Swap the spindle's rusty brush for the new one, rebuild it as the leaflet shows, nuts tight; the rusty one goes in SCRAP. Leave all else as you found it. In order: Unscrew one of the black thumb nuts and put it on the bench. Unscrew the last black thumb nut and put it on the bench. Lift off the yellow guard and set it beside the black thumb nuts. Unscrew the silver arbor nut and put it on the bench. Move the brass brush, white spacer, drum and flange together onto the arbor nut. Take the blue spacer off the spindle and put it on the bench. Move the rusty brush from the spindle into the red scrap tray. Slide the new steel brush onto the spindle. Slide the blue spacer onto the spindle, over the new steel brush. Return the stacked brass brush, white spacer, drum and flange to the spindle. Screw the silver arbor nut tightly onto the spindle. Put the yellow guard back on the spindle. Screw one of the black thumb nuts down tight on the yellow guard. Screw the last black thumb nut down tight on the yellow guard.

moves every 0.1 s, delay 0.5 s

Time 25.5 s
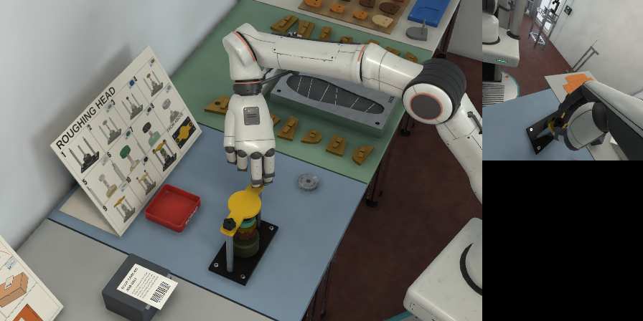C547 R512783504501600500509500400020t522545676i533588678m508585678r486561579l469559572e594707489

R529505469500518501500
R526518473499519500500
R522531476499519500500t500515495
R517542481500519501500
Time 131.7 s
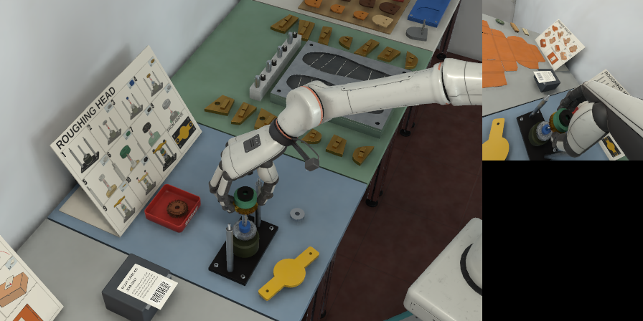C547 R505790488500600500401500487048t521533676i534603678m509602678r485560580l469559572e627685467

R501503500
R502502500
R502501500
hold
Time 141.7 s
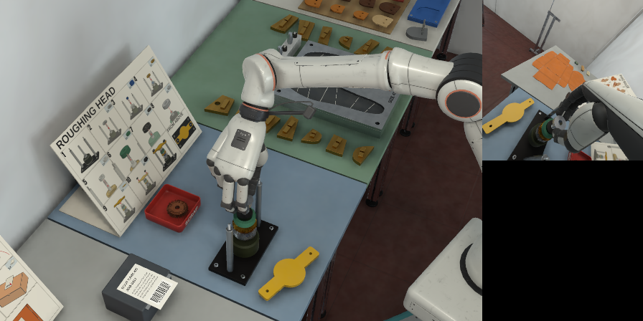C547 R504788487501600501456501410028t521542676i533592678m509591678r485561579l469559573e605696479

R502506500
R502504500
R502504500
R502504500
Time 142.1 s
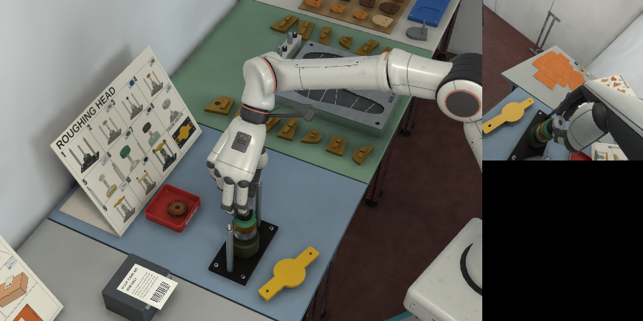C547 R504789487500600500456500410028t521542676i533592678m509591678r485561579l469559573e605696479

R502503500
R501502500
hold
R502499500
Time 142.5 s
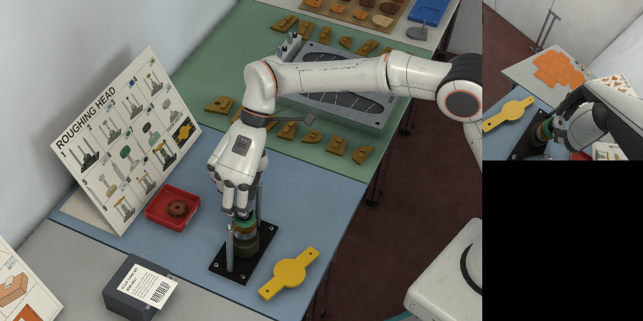C547 R504791487499600501456501410028t521542676i533592678m509591678r485561579l469559573e605696479

hold
hold
R502499500500513500500t502521494i499490497m499489495r500500501l501500501
R502499500500527500500t504534488i498483495m499483493
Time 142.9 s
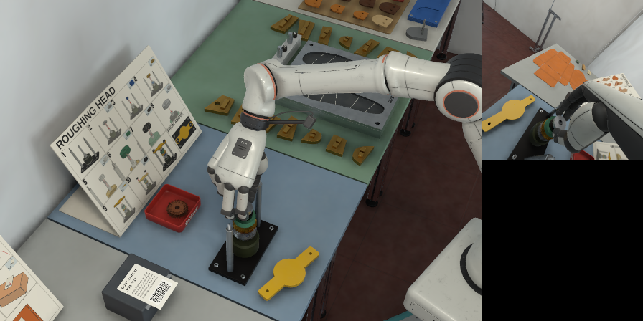C547 R504793487499600501456501410028t521542676i533592678m509591678r485561579l469559573e605696479

R502499500500536501500t504537487i498482495m499482493l501500500
R502499500500539501500m499482493r500500499l500500499
R502499500500537501500
R502499500500534501500t504536486m499482492r500501499
R502499500500530501500
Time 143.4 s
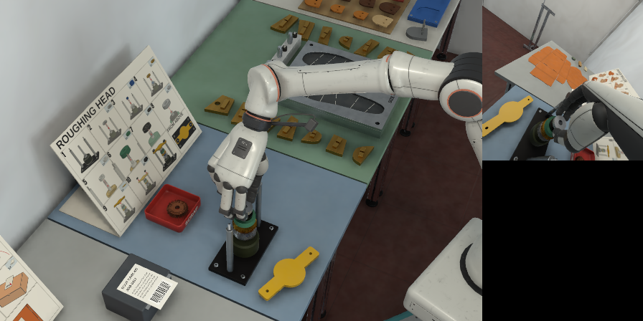C547 R504793487500600501444501417027t521542676i534591677m509591677r486561580l469559573e606695479

R502499500501525500500
R501499500501520500500
R501499499501514501500t503527491i497486496m500486495
R501499500501508500500t501510498i499495499m500495499
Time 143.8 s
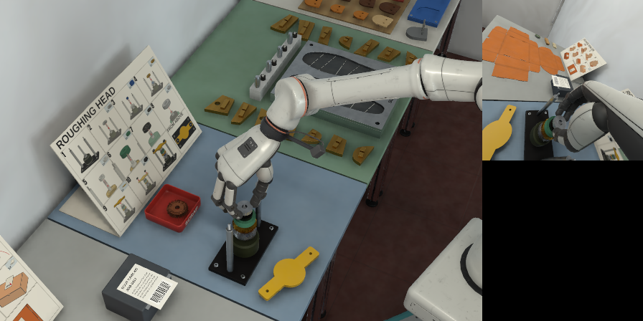C547 R504793487501600500409501459026t521543676i535591678m508591677r486561580l468559572e619688472

Rt500500499i500501500m500501500
Rt500499500i500501500m500501500
Rt500499500i500502500m500502500
Rt500499500i500502500m500502500
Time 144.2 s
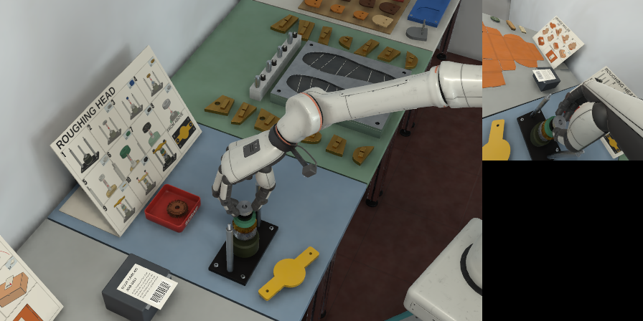C547 R504793487500600499400500493026t522544676i535591678m508591677r486561580l468559572e626685467

Rt500496500i500505500m500505500r500499502l500499502
Rt500494500m500505500r500500505l500500504
Rt500496500i499503500m500503500r500499506l501499505
R497499500t500496500i499502500m500503500r500495507l502497508
R490498500r500496506
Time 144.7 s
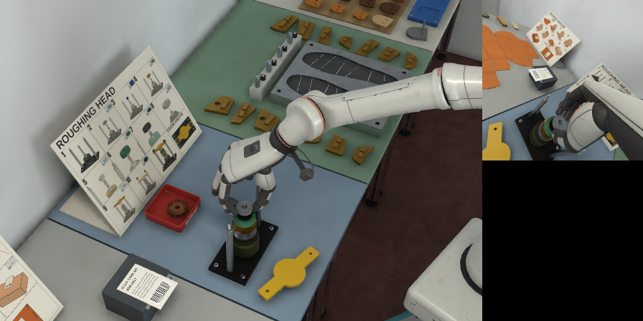C547 R504793487500600500400500497032t522540676i535593678m509593678r486561580l468559572e627685466

R487497496r500498506l500500504
R490497490r500501505l500500503
R491498486t501506500r500500503
R487499488t501510500r500500502
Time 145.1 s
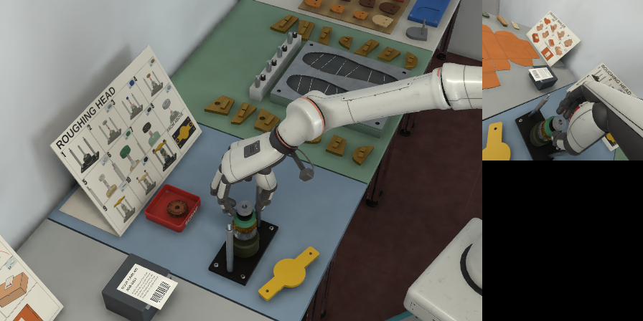C547 R504793487501600500400501497041t522535676i534598678m509598678r486560585l469558577e627685466

R484499495t501513499l501499501
R482499503t499515498
R484498510t496515498
R489498516t492511498
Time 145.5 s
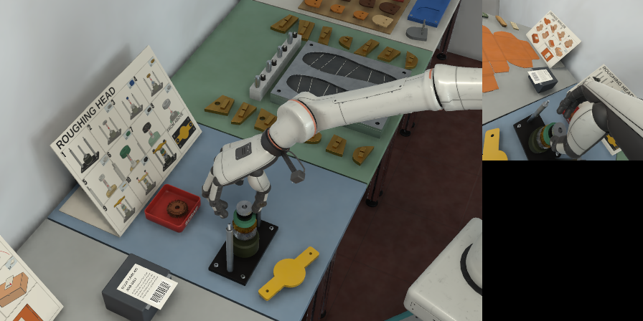C547 R500793484501600500400501497053t520525677i534599678m509600678r486557593l469556583e623686467

R496498519t490505499
R503499519t490499500
R510500515500499501500t494495500
R515499511t497492501
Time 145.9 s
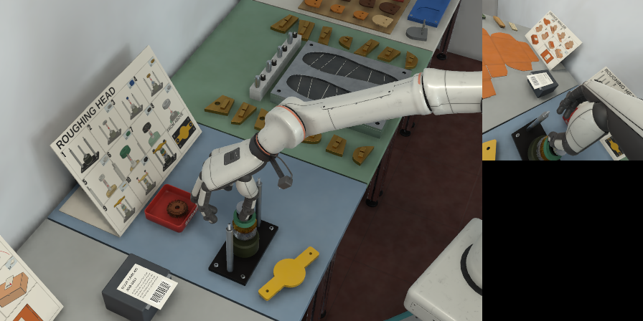C547 R493793482501600500400501498044t528534677i534599678m509600678r486557594l470555585e619688467

R518499505t499491501
R519500498t501489502
R516500491t503490502
R512500485t506490502
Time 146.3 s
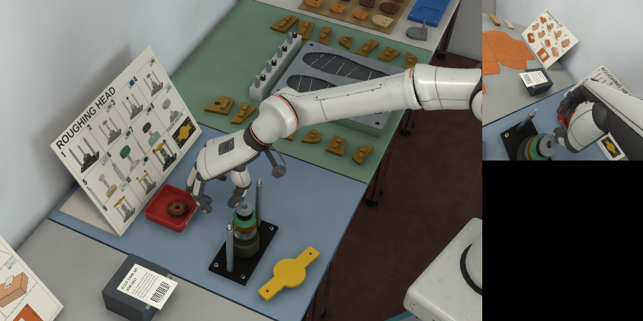C547 R491793490501600500400501497034t519544675i534599678m509600678r486557594l470555585e616689469

R507500482t508494501
R500500481t510499501
R493499484t509503500
R487499488t507507500
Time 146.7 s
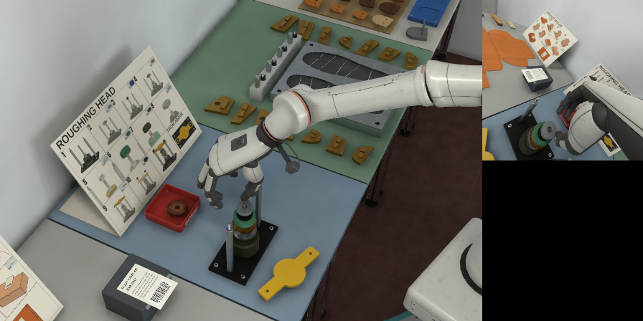C547 R498793491500600500400500497041t514537675i534599678m509600678r486557594l470555585e620687469

R484498495t504510499
R483498501t501512499
R485498509t497512498
R488498515t494510498
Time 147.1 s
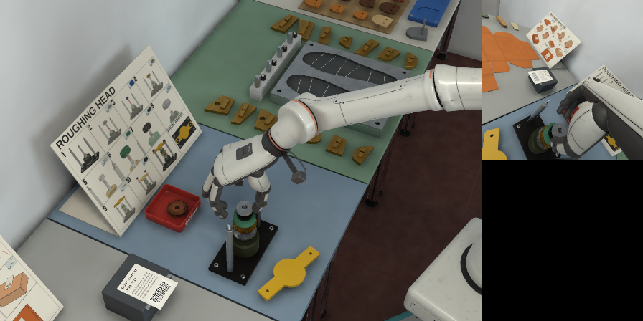C547 R500793484500600500400500497054t520524677i534599678m509600678r486557594l470555585e624686467

R495499519t491508499
R502499521t488503500
R510499517t488496501
R515500511t490491501
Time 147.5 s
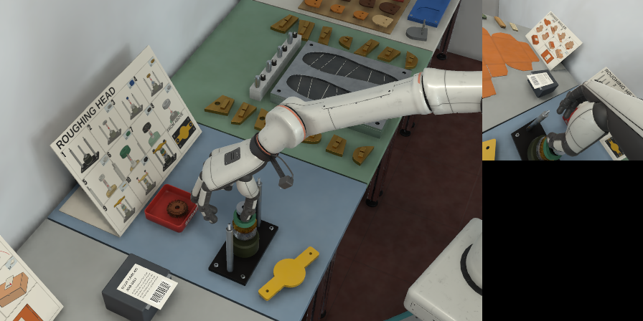C547 R493793482501600500400501497047t530531677i534599678m509600678r486557594l470555585e619688467

R518500504t493487502
R519500498t497487502
R517500491t501487502
R512500486t504490502
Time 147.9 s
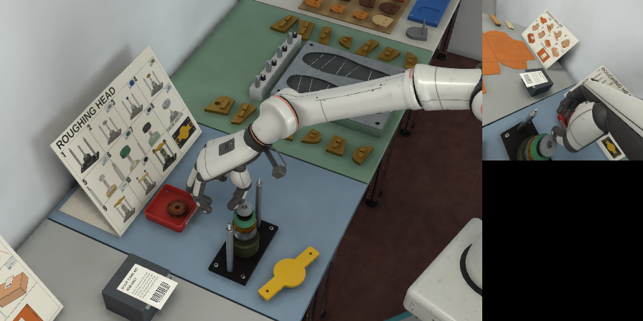C547 R491793490500600500400500497033t525546674i534599678m509600678r486557594l470555585e616689469

R506500482t507493501
R500500482t509498501
R494499484t509503501
R488498488t508507500
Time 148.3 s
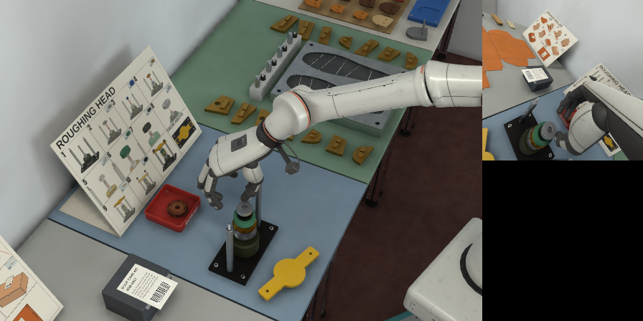C547 R498793491500600500400500497042t513536676i534599678m509600678r486557594l470555585e620687469

R484498494t506510499
R483499501t503513499
R484499509t499514498
R488498515t494514498
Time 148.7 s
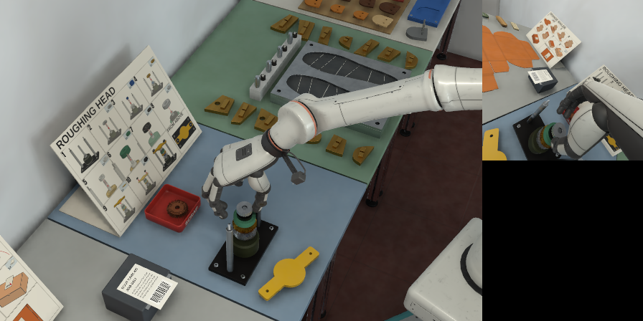C547 R500794485500600500400500497055t518523677i534599678m509600678r486557594l470555585e623686467

R496499518t491509499
R502498521t488504500
R509499517t489497500
R515500512t490492501
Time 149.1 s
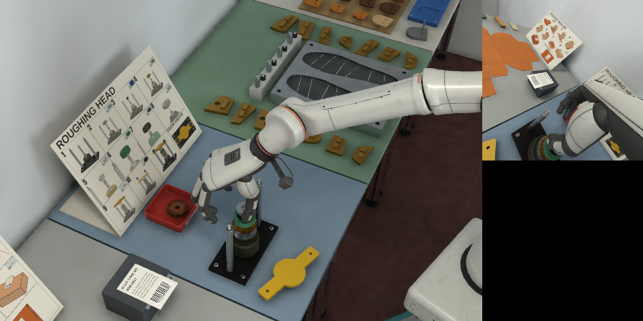C547 R493794482501600500400501497049t530529677i534599678m509600678r486557594l470555585e619688467

R518500505t493488502
R519499498t497486502
R517500491t501487502
R513500486t504489502
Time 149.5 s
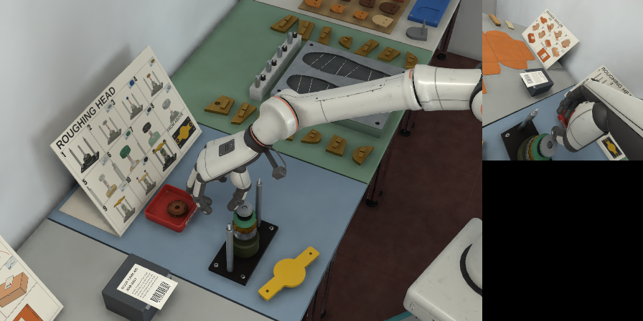C547 R491793489500600500400500497033t525546675i534599678m509600678r486557594l470555585e616689469

R507500482t507493501
R500500481t509497501
R493500484t509502500
R487499488t508506500
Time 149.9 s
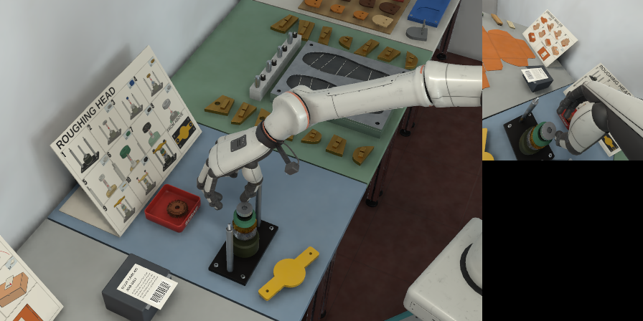C547 R498793491500600500400500497041t513537675i534599678m509600678r486557594l470555585e620687469

R484499495t505510500
R483499501t502513499
R485498509t498514499
R489498515t494513498
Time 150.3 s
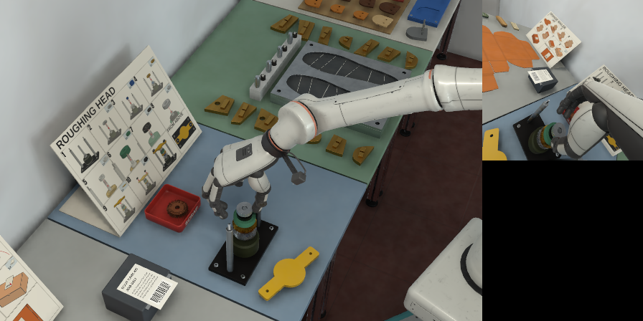C547 R499794484500600500400500497055t518523677i534599678m509600678r486557594l470555585e623686467

R495499519t491509498
R501499521t488504499
R509498517t486497500
R515499511t489493501
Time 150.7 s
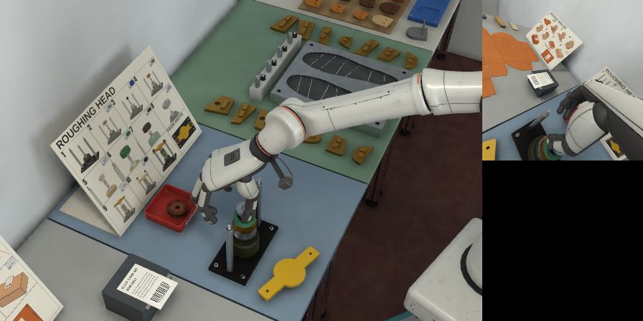C547 R493794482501600500400501497049t530529677i534599678m509600678r486557594l470555585e619688467

R519500505t491488502
R520500499t497487502
R516500492t501487502
R512500486t504491502
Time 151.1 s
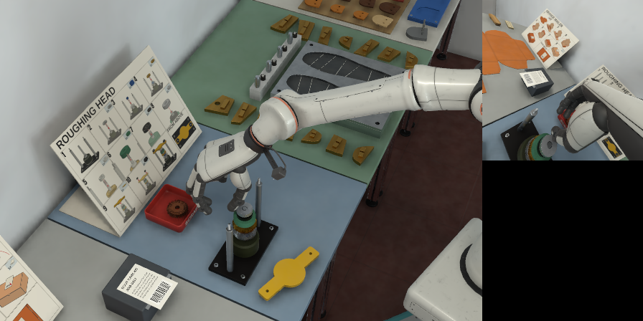C547 R491794489500600500400500497033t525545674i534599678m509600678r486557594l470555585e615689469

R510500486t508501501i500499500
R510500492t508512499i500496499m500497499r500500498l500500498
R509500498t507520497i499493499m500494499r500500496l500500496
R509500500t505524495i499491498m500491498r500500496l501500496
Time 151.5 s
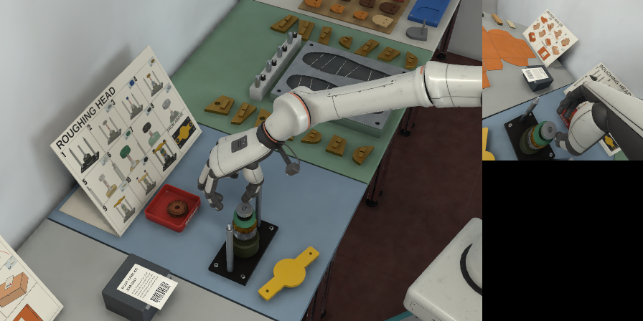C547 R498794491500600500400500497043t513535676i534599678m509600678r486557594l470555585e620687469

R507500500t503499501i500502501m500501501r500500502l500500502
R504499499r500500503l500500503
Rt503492502i501505501
Rt501496500i500502500
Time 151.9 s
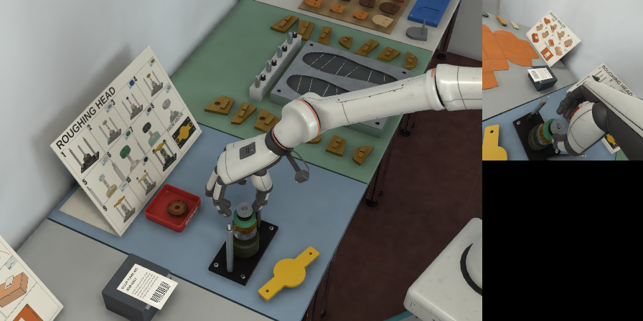C547 R502794487500600500400500497042t518534677i534597678m509598677r486557593l470555584e624686467

R501499501t500499500r500500501
Ri500499500
Rt499501500
R502499501
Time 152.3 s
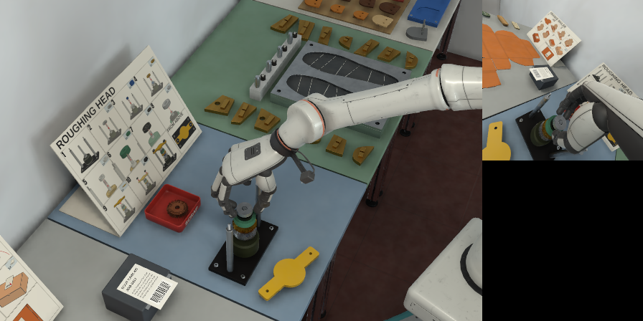C547 R504795487500600500400500497039t521537677i533597678m509597678r486557593l470555584e626685467

hold
R501499501
R501499501
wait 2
R501499500500496500500
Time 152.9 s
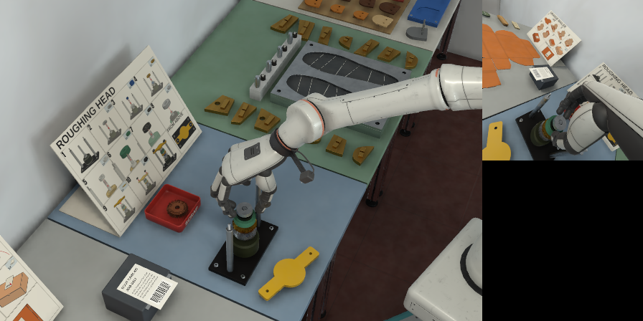C547 R504795487500600500400500497042t522535677i534597678m509598678r486557594l470555584e626685467

R501499500500490500500
R501499501500485500500
R501499501500480500500
R501499501499476500500
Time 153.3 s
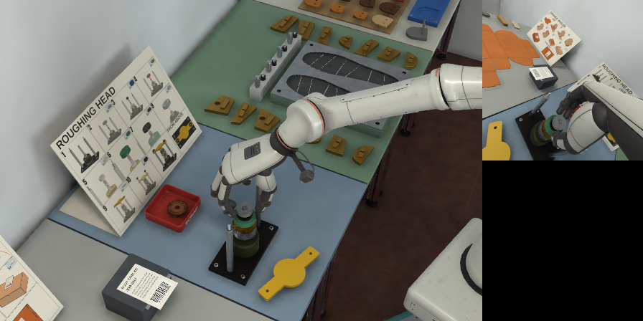C547 R504795488500600500400500497041t521535677i534597678m509598678r486557594l470555584e626685467

R501499500499473500500
R501499501499469500500
R501499501499466500500
R501500501499462500500
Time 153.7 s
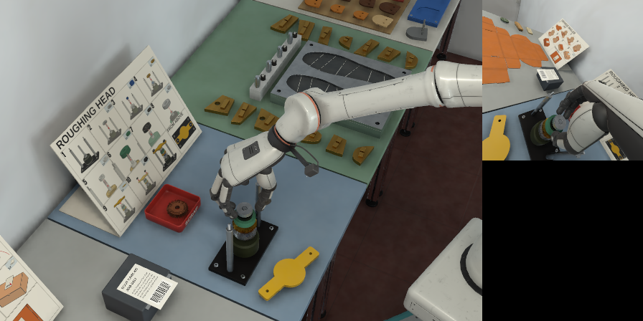C547 R504795488501600501402501480041t521535677i534597678m509598678r486557594l470555584e624686468

R500500500499460499500t500504500i500496500m500497500
R500500501499465499500t500506500i500494500m500492500
R501499501499471499500t500506500i500494500m500495500
R502499501499485498500t500506500i500499500m500495500
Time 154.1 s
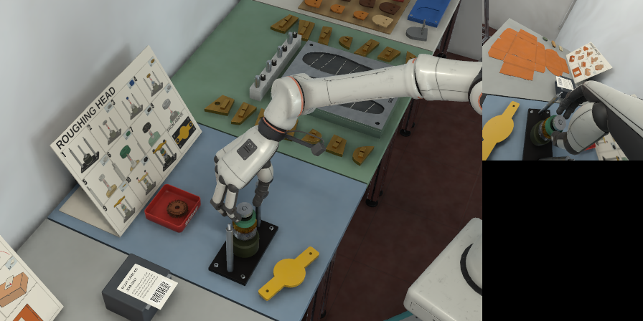C547 R504795488500600501420501440041t521535677i534597678m509598678r486557594l470555584e617689473

R502500501500495498500t500505500m500500499
R502500500t501513496i499491497m500492497r500501498l501500499
Rt502525491i498482495m500485494r500500496l501501496
Rt503532488i497479494m499482493r500500496
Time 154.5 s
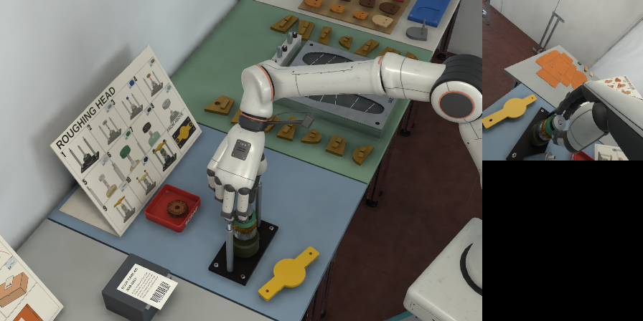C547 R504795488499600501464500407033t521539677i534594679m509593678r486557594l470555584e603697480

Rt503533488r500500496l501501496
R502499501500503500500t504534487m499483493r500500496l501501497
R502499501500514500500t504533488r500500496l501501497
R502499500500528500500t504531489m500484494r500501496l500501497
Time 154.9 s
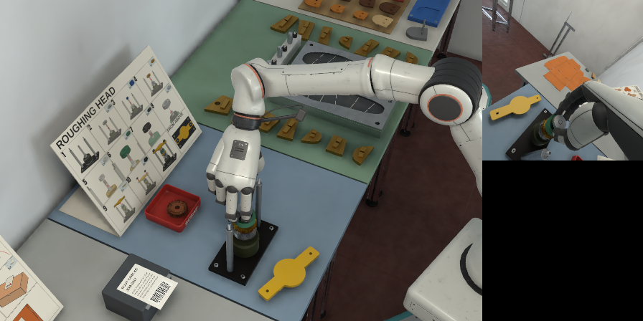C547 R504795488500600501473501404028t521543677i534593678m509592678r486557593l470555584e599700482

R502499500500539500500t504530489i497482494r499501496l500500497
R502499500501543501500t504529490i497483495m500485494r499501496l500500497
R502499500501543501500t504528491i497484495m500486495r499501496l500501497
R503499500501539501500t503527491i497485495m500487495
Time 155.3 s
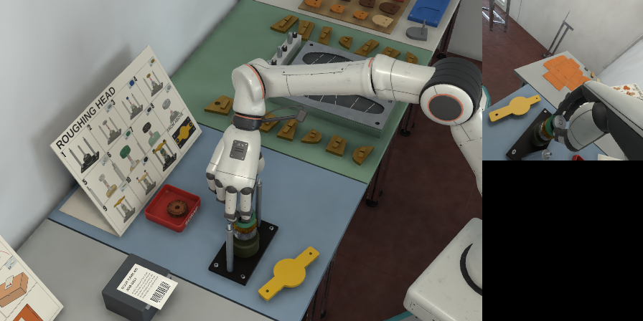C547 R504795488501600500468500405026t521544676i534591678m508591677r486557588l470557579e599700482

R502499500501534501500t503526491r500502498l500501498
R502499500502530501500t503525492i497485496
R502499500502526501500r500502499l500501499
R502499501501522501500t503527491r499502499
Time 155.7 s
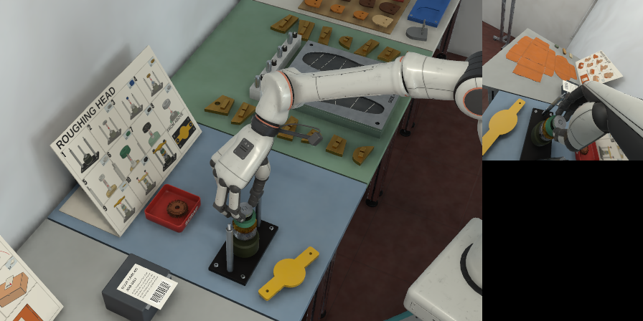C547 R504795487502600500421501438026t521544676i534591678m508591677r486558583l470558575e612692476

R502499501501519501500
R502499501502517500500t502526491
R502499501501516500500
R502499501501515500500t502525492m500488496
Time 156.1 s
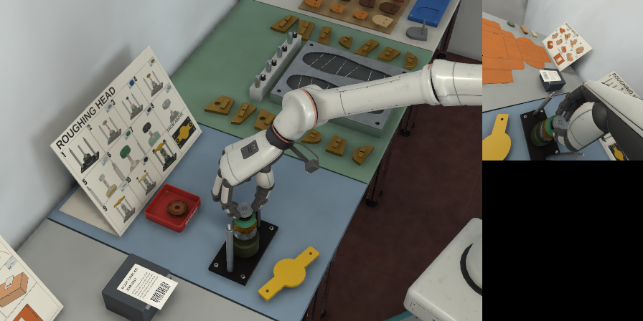C547 R504795487501600499401501483026t521543676i534591678m508591677r486559580l469559573e623686469

R501499501501515499500
R501499501501516499500
R501500501501517500500
R502500501501518500500
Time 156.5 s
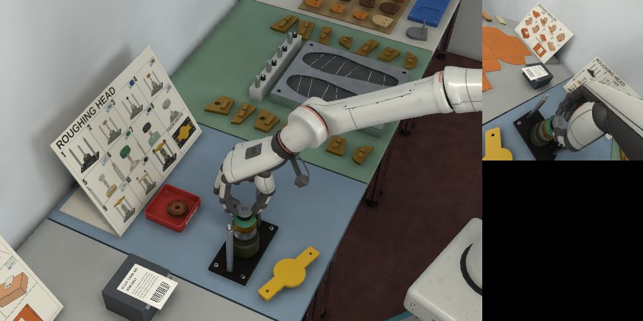C547 R504795487500600499401500512026t522543676i534592679m508591677r485561580l469560572e628685466

R502499501500521499500
R501500501500525499500t501524492i498485495
R501500501501531499500m500489496
R501499501501537499500t501524493i498486496
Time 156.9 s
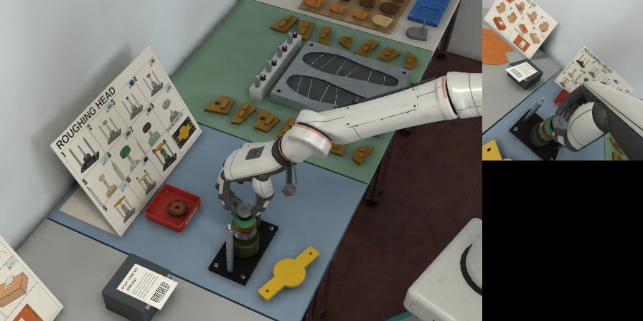C547 R504795487500600499406500534026t522543676i534592679m508591678r485561580l469560572e629685464

R501499501501543499500t502525492
R501499501501546499500
R501499501501548499500
R502499501500549498500t506524493i497489497
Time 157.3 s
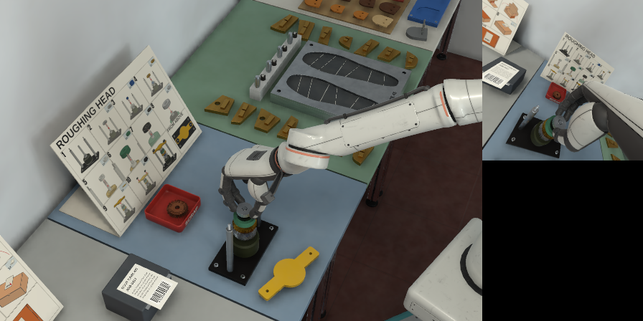C547 R504795487500600499419500559026t522543676i534591678m508590678r485561580l469560572e627685462

R502499501500549498500
R502500501499550498500t510523494i497491497
R502500501499549499500t511522494i497492497m499490496
R500500502499548499500t513520495m500494498
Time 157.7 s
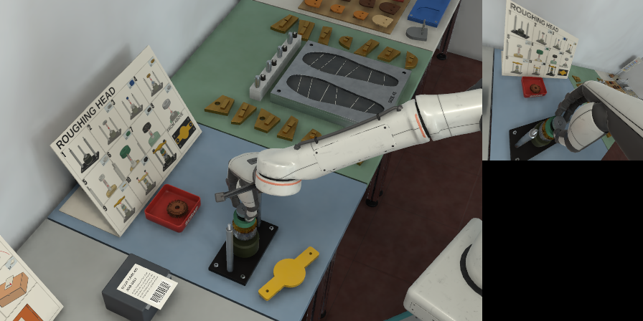C547 R504794487498600500478500597026t518542676i535589678m509591678r485561580l469560572e615689459

R499500502499545499500t517519495m500496498
R499500502499541500500t511517496i498492498m500495498
R499500503498532500500t505511498i499495499m500497499
R500500503498517500500t500503499i500499499m500497499
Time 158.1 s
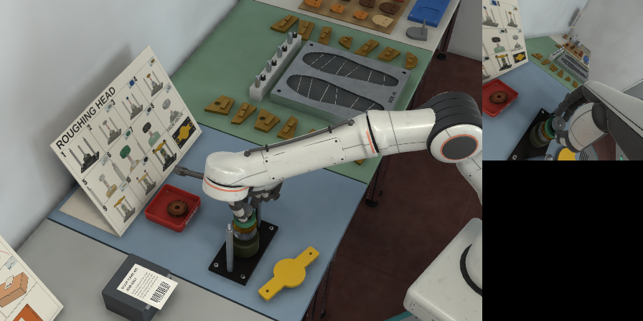C547 R504794487499600501549499587025t513542676i535589678m509588677r485561580l469560572e595700458

Rt501499500i500501500m500498499
R501500501499501500500t503498500i500502500m500498499
Rt503498500i500503500m500500499
Rt503498500i500503500m500501499
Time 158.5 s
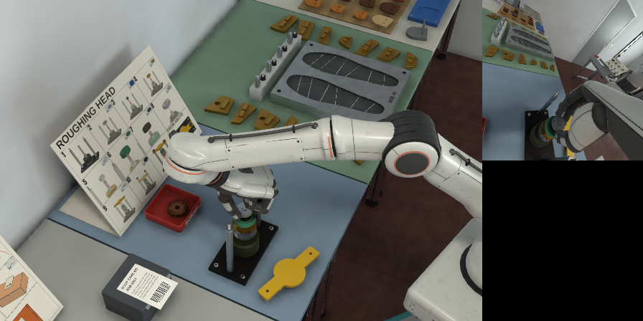C547 R504794487500600503591499541025t511543675i534590678m509589677r485561580l469560572e579715463

Rt505494501i500507500m500506500r500499502l500499502
Rt509492501i499507500m500510500r500498506l501497507
Rt508494501m500509501r500498505l501498505
Rt506498501m500504501r500498509l501498507
